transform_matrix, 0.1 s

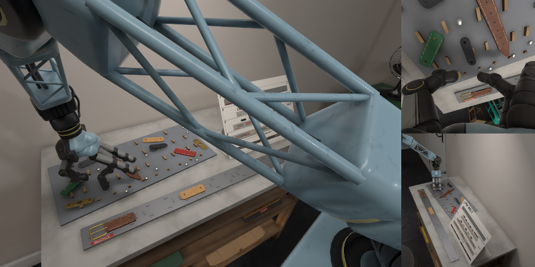R 737 197 75, -12 -11 -99, -46 -87 15, 38, tips 0 -32 158, 30 122 159, 0 29 160, -30 124 157. Camera 161 298 633, 57 -57 -59, -67 -74 6
matrix: 0.880 -0.462 -0.115 0.737 -0.473 -0.874 -0.112 0.197 -0.049 0.153 -0.987 0.075; gripper: 0.038; thumb: 0.000 -0.032 0.158; index: 0.030 0.122 0.159; middle: 0.000 0.029 0.160; ring: -0.030 0.124 0.157

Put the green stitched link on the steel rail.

matrix: 0.711 -0.687 -0.151 0.770 -0.701 -0.709 -0.078 0.233 -0.053 0.161 -0.986 0.066; thumb: 0.000 -0.031 0.158; index: 0.030 0.125 0.157; middle: 0.000 0.028 0.160; ring: -0.030 0.125 0.157
